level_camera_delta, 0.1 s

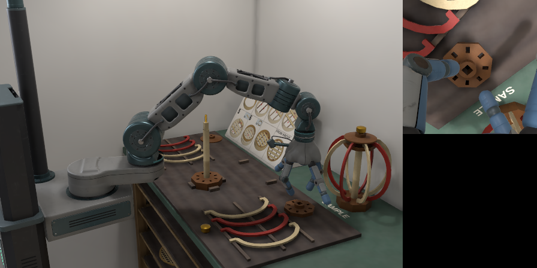R 291 667 1322, -1 100 0, 91 1 42, 46, tips 0 -32 158, 124 0 138, 0 33 157, -124 0 138. Base. Camera 753, -1 35 94, 100 2 0

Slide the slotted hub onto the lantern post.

R501516500500501499500t500501499i500500500m500501500r501500501 B500500500
